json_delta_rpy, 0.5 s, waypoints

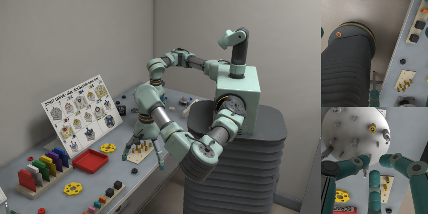R 408 -189 142, 0 0 -100, -70 71 0, 18, tips 0 -17 147, 15 8 147, -14 8 146. L 330 390 268, 1 0 -100, 94 34 1, 142, tips 0 82 147, 71 -41 147, -71 -41 147. Base. Camera 118 1382 1004, 15 -87 -47, -99 -17 1

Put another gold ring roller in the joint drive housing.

{"right": {"position": {"x": 25.0, "y": 126.4, "z": -13.9}, "rotation": {"roll": 0.0, "pitch": -0.2, "yaw": 41.7}, "grip": 0.14, "thumb": {"thumb_x": 0.0, "thumb_y": -0.5, "thumb_z": 0.0}, "index": {"index_x": 0.5, "index_y": 0.5, "index_z": 0.0}, "middle": {"middle_x": -0.2, "middle_y": 0.3, "middle_z": 0.1}}, "left": {"position": {"x": 0.7, "y": 1.0, "z": -0.8}, "rotation": {"roll": -0.1, "pitch": 0.0, "yaw": 0.0}}}
